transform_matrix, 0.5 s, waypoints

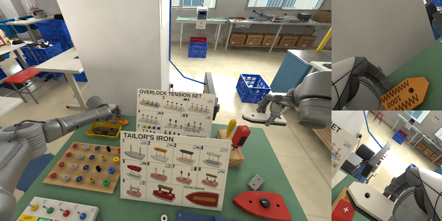R 631 -329 283, 0 0 -100, 100 0 0, 44, tips 14 21 134, 26 81 136, 7 81 136, -11 46 60. L 788 432 24, 0 1 -100, -100 1 0, 45, tips 14 -21 134, 25 -81 135, 7 -82 135, -11 -43 72. Base. Head 8 40. Camera 142 11 693, 75 11 -65, 14 -99 0
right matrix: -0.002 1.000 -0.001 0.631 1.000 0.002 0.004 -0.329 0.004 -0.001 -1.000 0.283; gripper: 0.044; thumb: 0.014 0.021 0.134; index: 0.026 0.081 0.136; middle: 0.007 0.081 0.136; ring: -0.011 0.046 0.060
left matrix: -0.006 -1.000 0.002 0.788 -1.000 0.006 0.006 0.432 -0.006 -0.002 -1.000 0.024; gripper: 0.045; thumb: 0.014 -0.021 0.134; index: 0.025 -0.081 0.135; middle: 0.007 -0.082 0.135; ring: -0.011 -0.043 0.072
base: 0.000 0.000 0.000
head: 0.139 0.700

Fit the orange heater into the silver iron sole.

right matrix: -0.002 1.000 -0.001 0.630 1.000 0.002 0.005 -0.328 0.005 -0.001 -1.000 0.285; gripper: 0.030; thumb: 0.016 0.051 0.125; index: 0.025 0.065 0.132; middle: 0.006 0.065 0.131
left matrix: -0.005 -1.000 0.004 0.786 -1.000 0.005 0.007 0.432 -0.007 -0.004 -1.000 0.020; gripper: 0.024; thumb: 0.014 -0.024 0.134; index: 0.025 -0.072 0.135; middle: 0.007 -0.079 0.135; ring: -0.011 -0.044 0.071
